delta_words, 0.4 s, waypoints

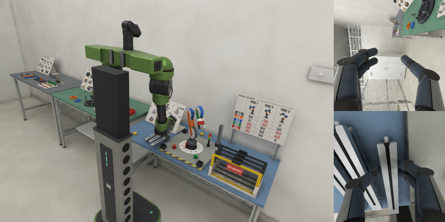R 38 1039 1648, 0 100 0, 75 -1 -67, 24, tips 0 -20 145, 12 20 147, -12 20 147. L -662 667 1776, -65 7 76, 5 100 -6, 49, tips 0 34 146, 12 -33 146, -12 -32 146. Base. Camera 1842, 3 41 91, 100 -6 0

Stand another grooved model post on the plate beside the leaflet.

R left 1 up 9 close 16t500531482i500474488m500472488 L right 0 close 1t500500500i500500500m500500500 B500500500
